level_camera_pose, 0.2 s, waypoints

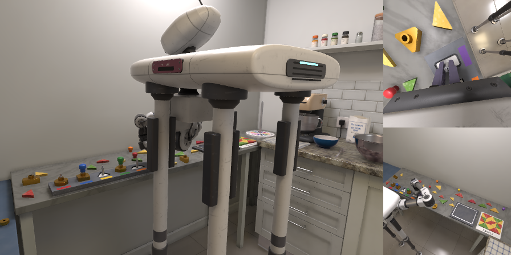R -206 414 1212, 23 97 11, 43 0 -91, 10. Base. Camera 1320, 0 19 98, 100 -2 0
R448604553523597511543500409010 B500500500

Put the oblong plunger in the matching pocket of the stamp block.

R448604553523597511543500409028
